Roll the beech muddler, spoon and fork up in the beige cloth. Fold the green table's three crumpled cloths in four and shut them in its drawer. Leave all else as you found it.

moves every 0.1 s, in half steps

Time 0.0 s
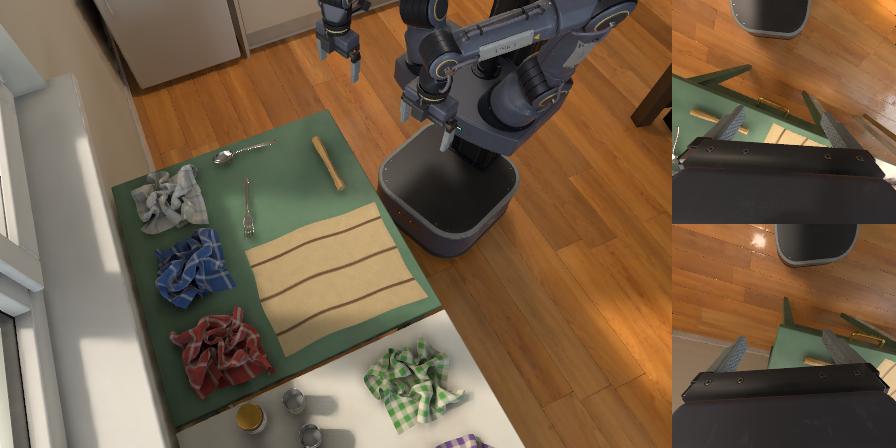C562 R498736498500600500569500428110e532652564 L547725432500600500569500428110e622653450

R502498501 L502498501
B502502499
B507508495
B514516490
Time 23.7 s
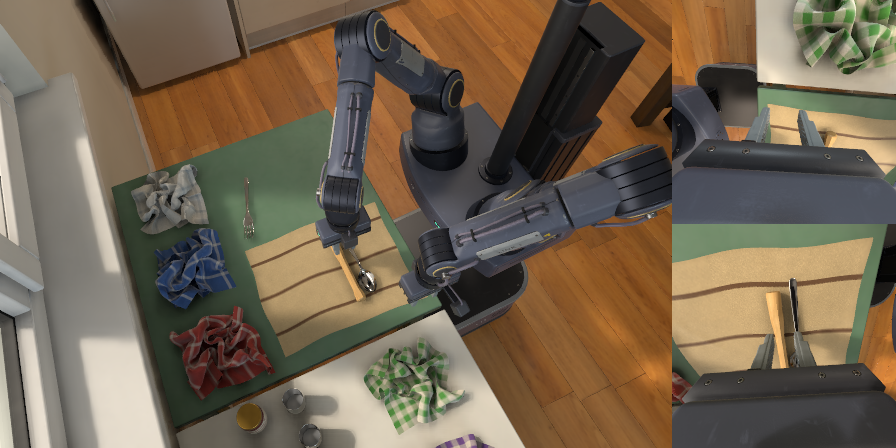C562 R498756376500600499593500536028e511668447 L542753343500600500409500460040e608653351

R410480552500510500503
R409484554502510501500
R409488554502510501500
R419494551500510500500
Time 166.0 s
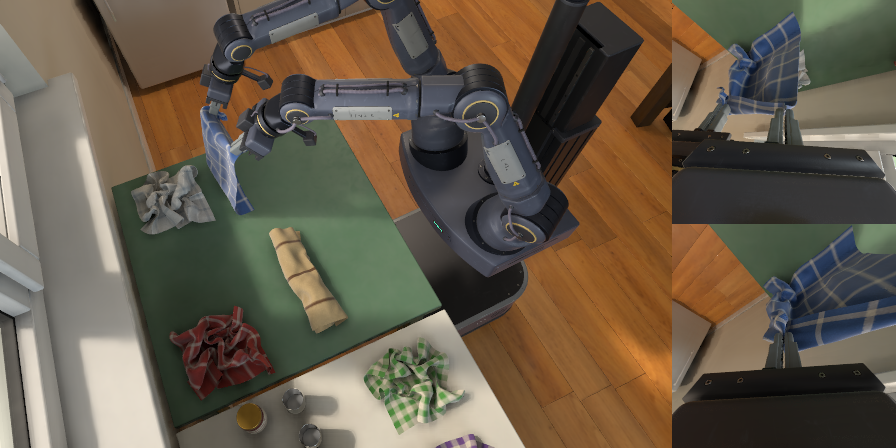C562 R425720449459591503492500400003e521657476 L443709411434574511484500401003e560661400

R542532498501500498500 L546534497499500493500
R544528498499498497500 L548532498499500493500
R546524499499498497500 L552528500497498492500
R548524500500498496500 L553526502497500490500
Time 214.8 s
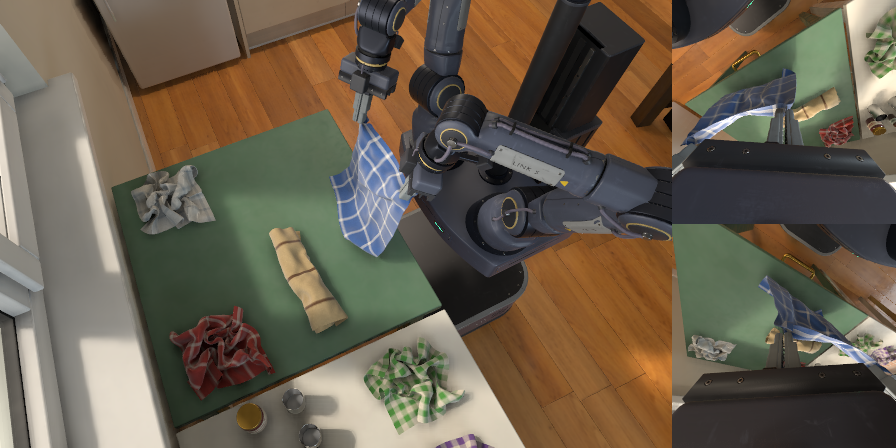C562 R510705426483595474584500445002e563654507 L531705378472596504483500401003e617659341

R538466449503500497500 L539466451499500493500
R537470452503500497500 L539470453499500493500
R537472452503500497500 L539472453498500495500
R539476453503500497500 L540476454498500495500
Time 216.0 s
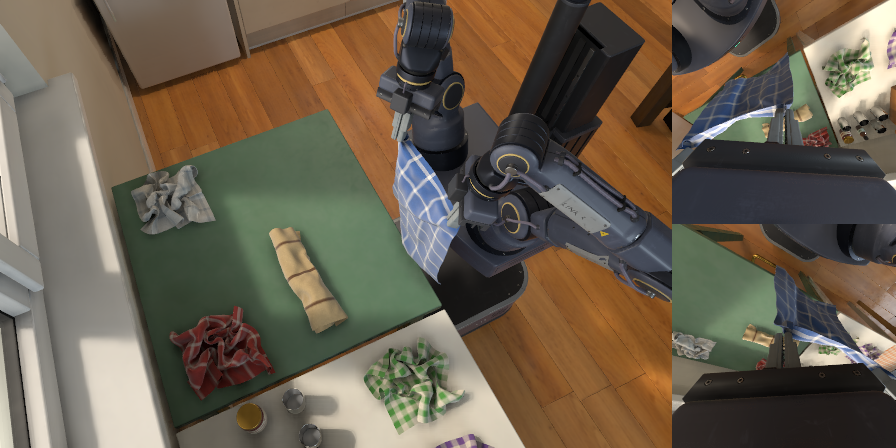C562 R528695406487597480583500444002e540652494 L549695357479598503484500401003e624673325

hold
hold
hold
L500498504
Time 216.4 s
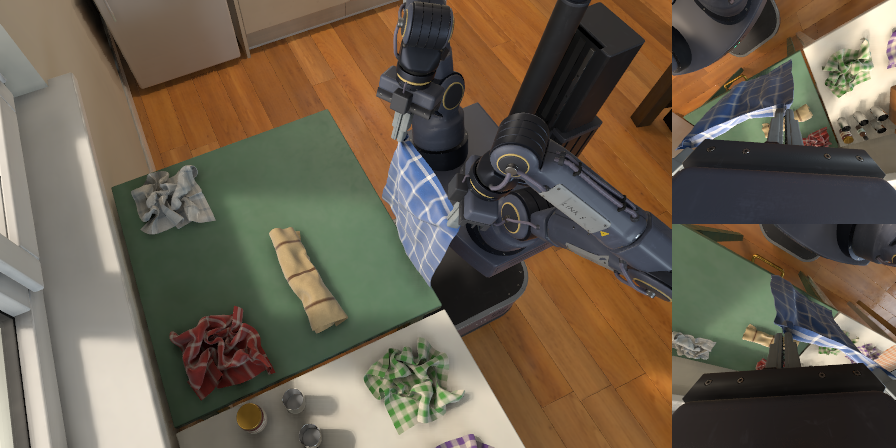C562 R528695406487597480583500445002e541652494 L549695357479598503484500401003e624673325

R498500504
L500500504
hold
hold
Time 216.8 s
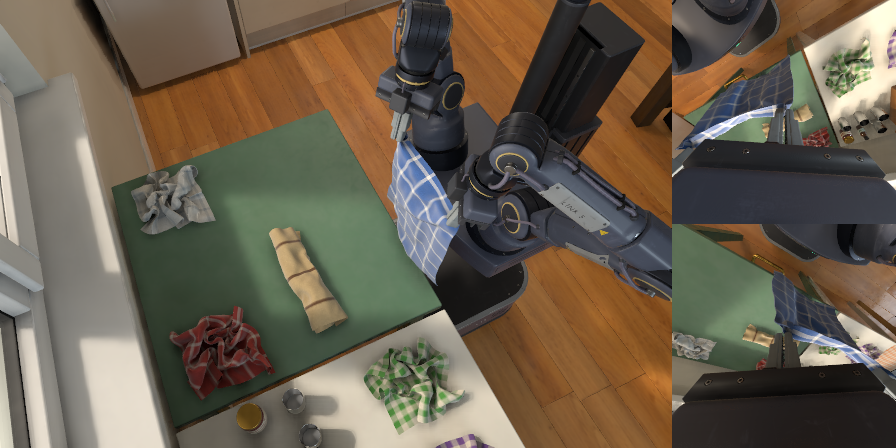C562 R528695406487597480583500444002e541652494 L549695358479598503484499401003e624673325

hold
hold
hold
hold
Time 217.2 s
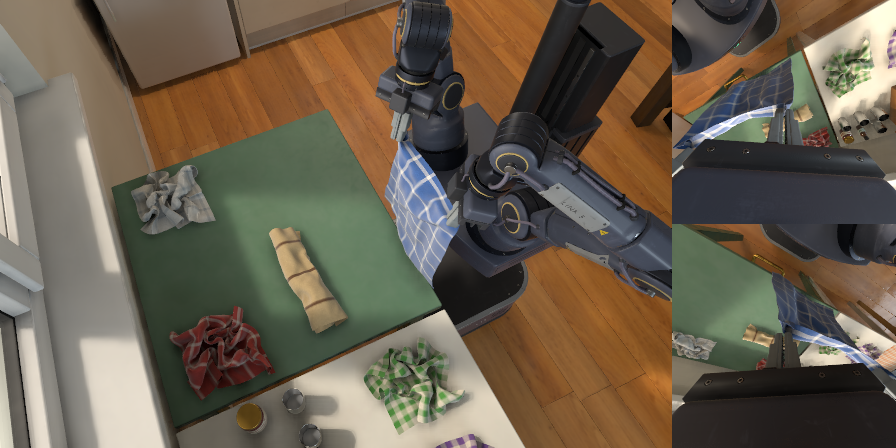C562 R528695406487597480583500444002e541652494 L549695358479598503484499401003e624673325

hold
hold
hold
hold
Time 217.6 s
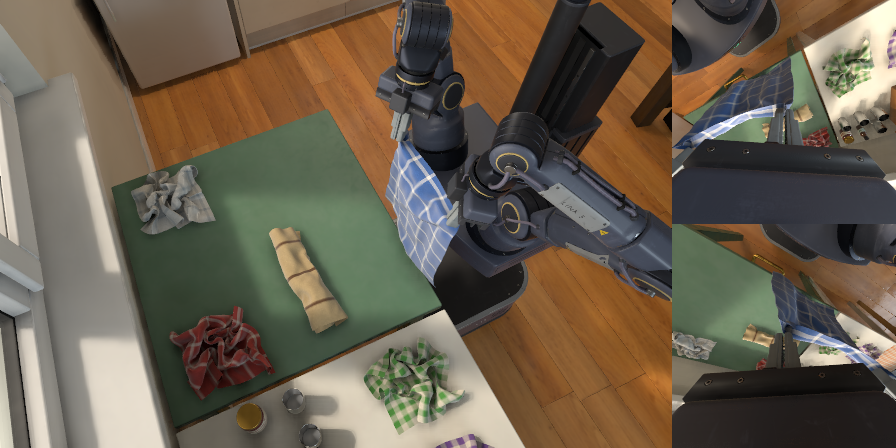C562 R528695406487597480583500444002e541652494 L549695358479598503484499401003e624673325

hold
hold
hold
hold
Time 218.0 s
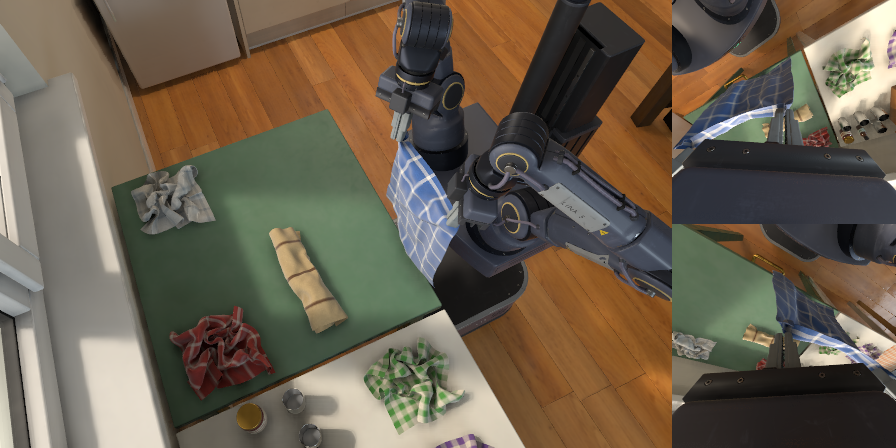C562 R528695406487597480583500444002e541652494 L549695358479598503484499401003e624673325

hold
hold
hold
hold
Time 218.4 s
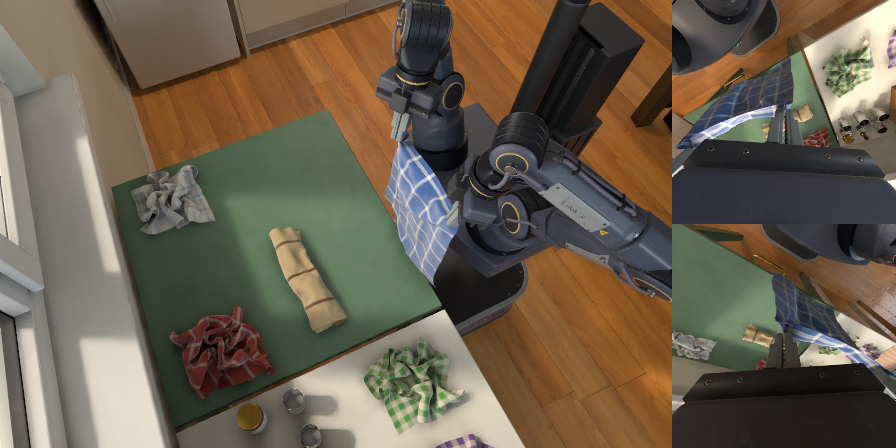C562 R528695406487597480583500444002e541652494 L549695358479598503484499401003e624673325

hold
hold
hold
hold
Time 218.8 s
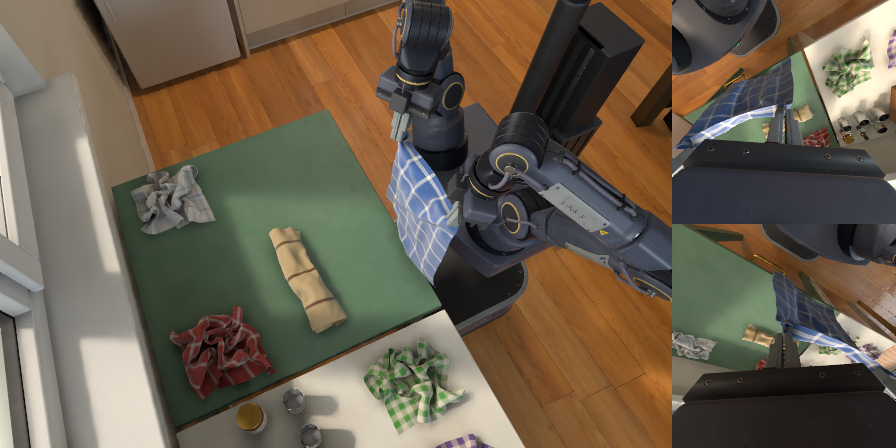C562 R528695406487597480583500444002e541652494 L549695358479598503484499401003e624673325

hold
hold
hold
hold
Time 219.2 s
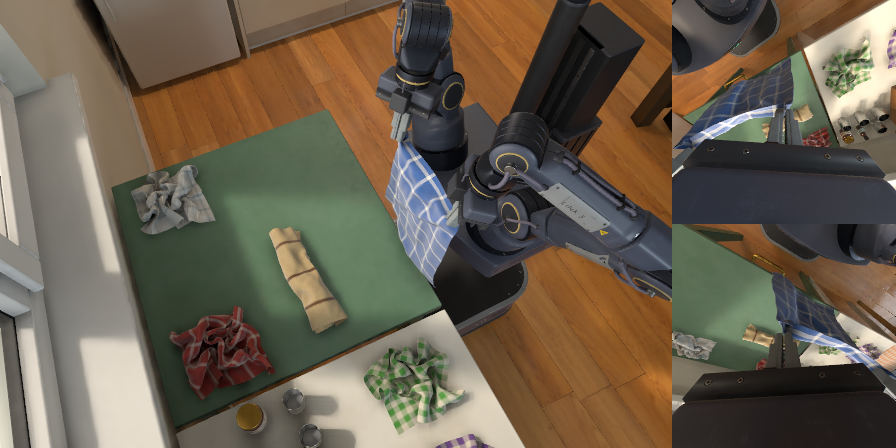C562 R528695406487597480583500444002e541652494 L549695358479598503484499401003e624673325

hold
hold
hold
hold
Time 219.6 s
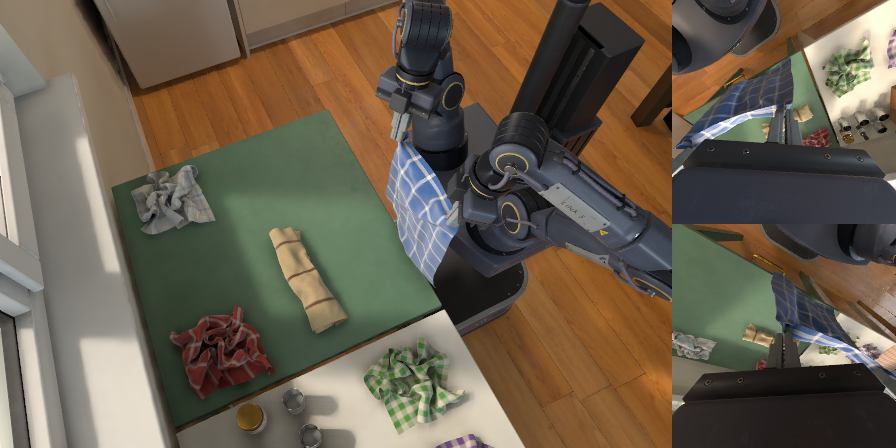C562 R528695406487597480583500444002e541652494 L549695358479598503484499401003e624673325

hold
hold
hold
hold
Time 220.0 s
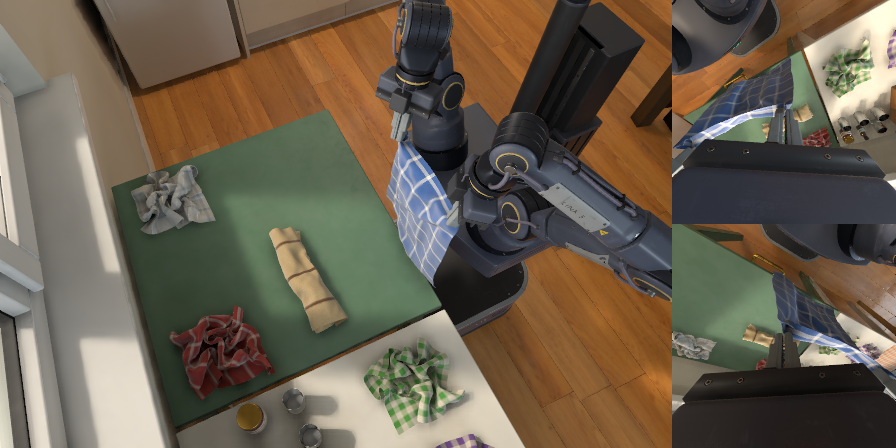C562 R528695406487597480583500444002e541652494 L549695358479598503484499401003e624673325

hold
hold
hold
hold
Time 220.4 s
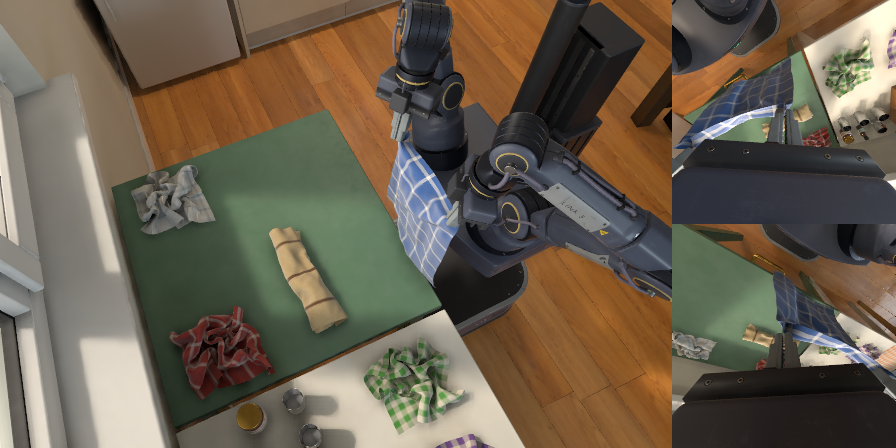C562 R528695406487597480583500444002e541652494 L549695358479598503484499401003e624673325

hold
hold
hold
hold
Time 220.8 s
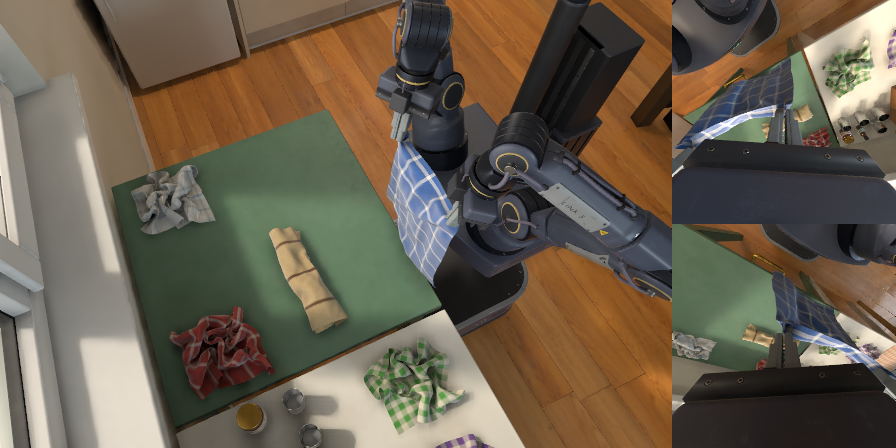C562 R528695406487597480583500444002e541652494 L549695358479598503484499401003e624673325

hold
hold
hold
hold
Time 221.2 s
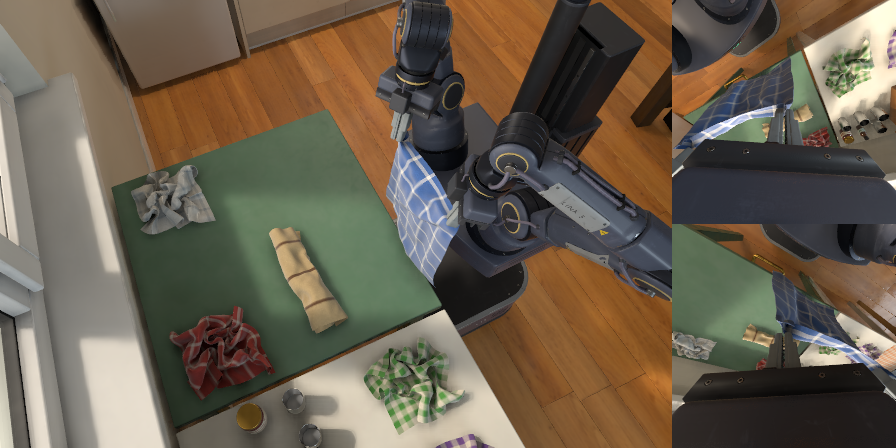C562 R528695406487597480583500444002e541652494 L549695358479598503484499401003e624673325

hold
hold
hold
hold
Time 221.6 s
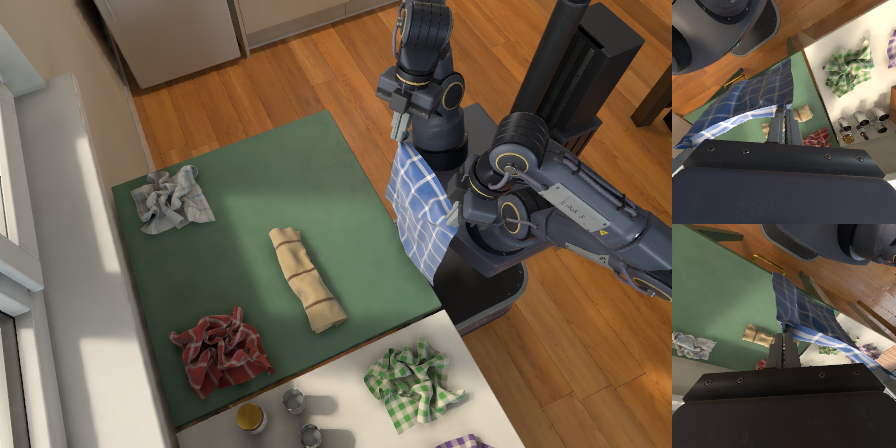C562 R528695406487597480583500445002e541652494 L549695358479598503484499401003e624673325

hold
hold
hold
Le508494507
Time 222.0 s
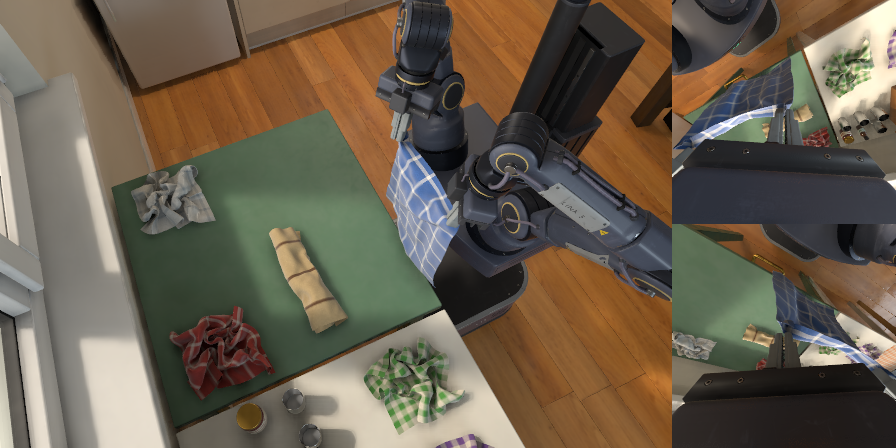C562 R528695406487597480583500445002e541652494 L549695358479598503484499401003e624673325

Le521484524
Le527478535
Le526478537
Le524478536
